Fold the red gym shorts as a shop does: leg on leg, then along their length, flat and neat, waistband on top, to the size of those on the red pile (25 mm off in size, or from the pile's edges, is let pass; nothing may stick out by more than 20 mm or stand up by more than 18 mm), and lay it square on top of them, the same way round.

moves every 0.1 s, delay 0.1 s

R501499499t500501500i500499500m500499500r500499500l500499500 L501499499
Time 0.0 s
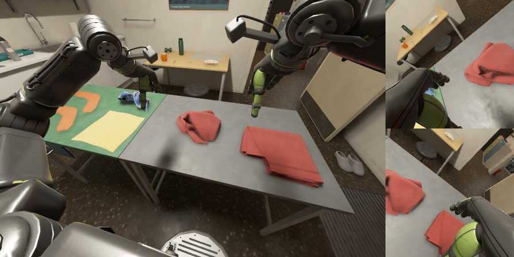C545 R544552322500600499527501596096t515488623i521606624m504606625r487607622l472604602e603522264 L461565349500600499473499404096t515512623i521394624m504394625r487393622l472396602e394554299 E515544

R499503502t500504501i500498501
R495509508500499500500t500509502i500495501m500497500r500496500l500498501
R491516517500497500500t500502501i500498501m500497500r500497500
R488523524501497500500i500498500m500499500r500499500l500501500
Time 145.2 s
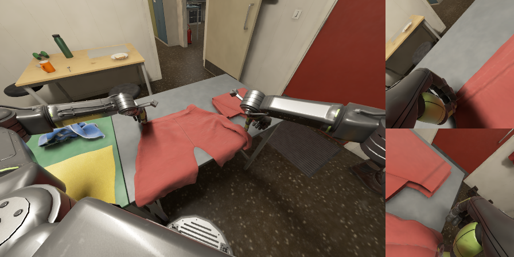C549 R571615346500600501587500550042t515518624i521575625m504576625r487576622l472578609e596548275 L435625366500600500522500403000t516456622i521444624m504441624r487444622l472442609e385557291 E518548

Lt500504502
L500500498t500508502i500496501m500499501r500494500l500494500
L500503498
L501503499m500499500
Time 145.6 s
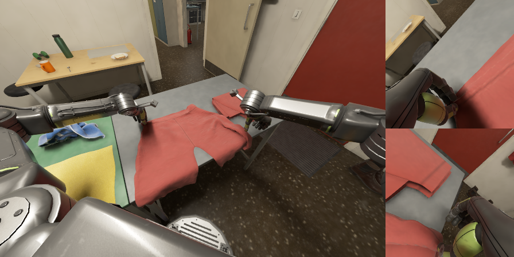C549 R571615346500600501587500550042t515518624i521575625m504576625r487576622l472578609e596548275 L435625366500600500522500403005t515462624i521443625m504441625r487444622l472443609e385557291 E518548

L501501499
hold
hold
L501499499
L501501499
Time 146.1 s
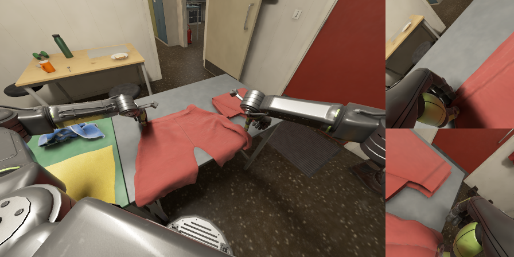C549 R571615346500600501587500550042t515518624i521575625m504576625r487576622l472578609e596548275 L435627366500600500522500402012t515467625i521440625m504440625r487439622l472437609e385558291 E518548

L500502499
L500503499
L501503499
L501502499
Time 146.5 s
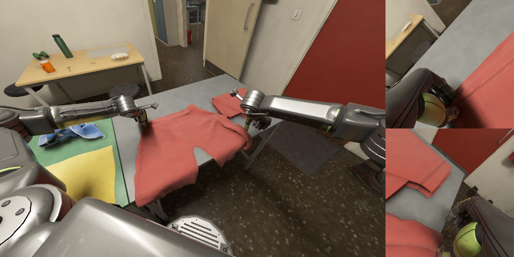C549 R571615346500600501587500550042t515518624i521575625m504576625r487576622l472578609e596548275 L435628366500600500522500403012t515467625i521440625m504440625r487439622l472437609e385558291 E518548

L500502499t500502500i500498500m500497500r500498500l500498500
L500503499
L501503499
L501502499
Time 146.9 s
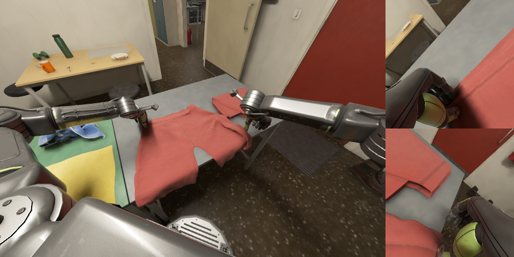C549 R571615346500600501587500550042t515518624i521575625m504576625r487576622l472578609e596548275 L435630366500600500522500403015t515468625i521439625m504438625r487437622l472436609e385559292 E518548

L501503498t500504500i500495501m500496501r500497500l500497500
Lt500505500m500495501
Li500494501m500495501
L500504499t500505500i500494500m500495501
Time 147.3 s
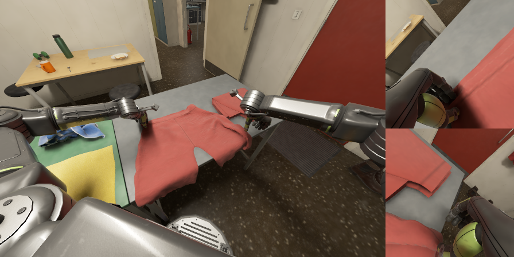C549 R571615346500600501587500550042t515518624i521575625m504576625r487576622l472578609e596548276 L435630367500600501522501402018t515470624i521438625m504437625r487435622l472433609e385559292 E518548

Lt501506500i500492500m500493501r500498500l500497500
Lt501506500i500491500m500493501
L500503498t501509500i500490500m500490501r500496500l500496500
Lt501509501i500491501
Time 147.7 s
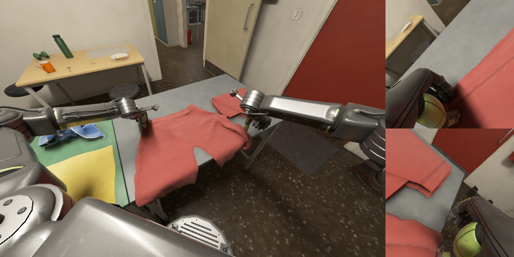C549 R570615346500600501587500550042t515518624i521575625m504576625r487576622l472578609e596548276 L435630367500600501522501402025t515473624i521433624m504433624r487433622l472430609e385559292 E518548

Lt501511500i500490501m500489501r500495500l500496500
L500503498t500510501m500491502
L500504498i501492501
Lt500497500i500498501m500498501r500502500l500502500
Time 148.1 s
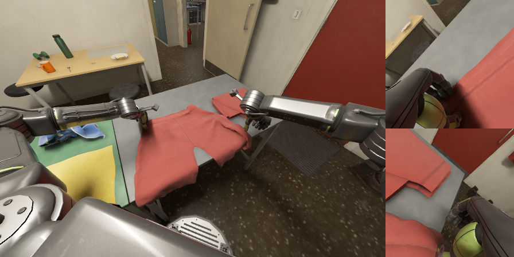C549 R570615346500600501587500550042t515518624i521575625m504576625r487576622l472578609e596548276 L435630367500600501522501402040t516481624i521426625m504425624r487428622l472426609e385559292 E518548

Lt501484498i500507500m500503500
Lt502472493i500514498m500507499
Lt502471491i500516496m500508498
Lt501483495i500511498m500507499r500504500l500503500
